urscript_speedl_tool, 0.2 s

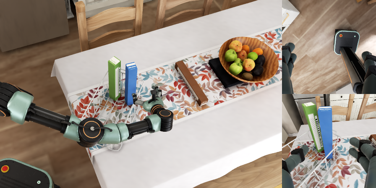R 87 1357 966, -32 40 86, 94 0 35, 80, tips 0 -49 145, 12 48 147, -12 48 147. L -871 1217 1154, 0 100 0, 94 0 -35, 126, tips 0 75 145, 12 -74 147, -12 -74 147. Camera 1642, 4 82 58, 100 -5 0

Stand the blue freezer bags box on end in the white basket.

halt
